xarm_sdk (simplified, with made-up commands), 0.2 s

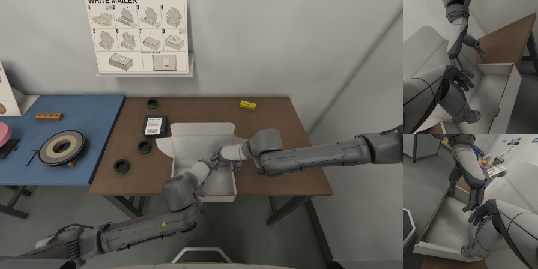R 474 -99 119, 1 3 -100, 25 97 3, 60, tips 12 13 134, 24 89 135, 6 89 135, -11 90 131. L 425 -2 115, 17 2 -99, -83 54 -13, 59, tips 12 -13 134, 25 -88 136, 6 -89 136, -11 -89 131. Base. Head 0 52. Camera 131 -1 780, 62 0 -78, 0 -100 0
right.set_servo_cartesian([474.0, -99.1, 118.9, 178.2, 0.0, 165.6])
right.set_gripper_position(488)
right.move_thumb(12.5, 13.2, 133.8)
right.move_index(24.4, 88.6, 135.4)
right.move_middle(6.2, 89.2, 135.3)
right.move_ring(-10.9, 89.6, 131.4)
left.set_servo_cartesian([424.5, -1.9, 114.6, -172.4, 6.4, -122.1])
left.set_gripper_position(482)
left.move_thumb(12.5, -13.4, 134.3)
left.move_index(25.0, -88.2, 135.5)
left.move_middle(6.3, -88.7, 135.6)
left.move_ring(-11.1, -89.1, 131.3)
base.move(0.0, 0.0, 0.0)
head.move(0.0, 51.5)

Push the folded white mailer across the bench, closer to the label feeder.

right.set_servo_cartesian([468.6, -75.6, 92.9, 176.7, 5.6, 153.5])
right.move_thumb(12.0, 13.4, 133.8)
right.move_index(24.4, 88.3, 135.4)
right.move_middle(6.2, 89.0, 135.3)
right.move_ring(-10.9, 89.7, 131.4)
left.set_servo_cartesian([446.2, 38.8, 98.4, -175.6, 4.6, -132.9])
left.set_gripper_position(481)
left.move_thumb(12.2, -14.2, 134.4)
left.move_index(24.5, -87.5, 135.5)
left.move_ring(-11.1, -89.2, 131.4)
base.move(0.0, -0.1, 0.0)
head.move(-0.1, 51.5)
